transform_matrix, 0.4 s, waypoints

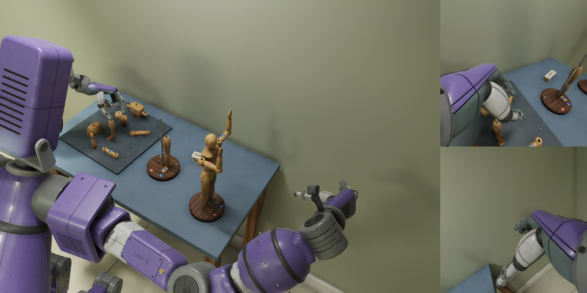R 311 -695 359, 67 47 -57, 57 -82 0, 96, tips 15 -12 123, 21 106 124, 4 106 125, -13 107 122. L 569 34 147, -30 -53 -80, -87 50 0, 20, tips 15 -23 124, 16 -71 125, 6 -44 74, -10 -40 66. Base. Camera -340 -616 1094, 68 19 -71, 33 -94 6
right matrix: 0.472 0.570 0.673 0.311 0.325 -0.822 0.468 -0.695 0.820 -0.002 -0.573 0.359; gripper: 0.096; thumb: 0.015 -0.012 0.123; index: 0.021 0.106 0.124; middle: 0.004 0.106 0.125; ring: -0.013 0.107 0.122
left matrix: -0.394 -0.868 -0.303 0.569 -0.691 0.497 -0.526 0.034 0.607 0.002 -0.795 0.147; gripper: 0.020; thumb: 0.015 -0.023 0.124; index: 0.016 -0.071 0.125; middle: 0.006 -0.044 0.074; ring: -0.010 -0.040 0.066
base: 0.000 0.000 0.000

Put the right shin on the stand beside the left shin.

right matrix: 0.473 0.569 0.673 0.311 0.325 -0.822 0.467 -0.695 0.819 -0.002 -0.574 0.359
left matrix: -0.272 -0.942 -0.198 0.597 -0.761 0.337 -0.554 0.113 0.589 0.000 -0.808 0.083; thumb: 0.015 -0.022 0.124; index: 0.015 -0.071 0.125; middle: 0.006 -0.044 0.073
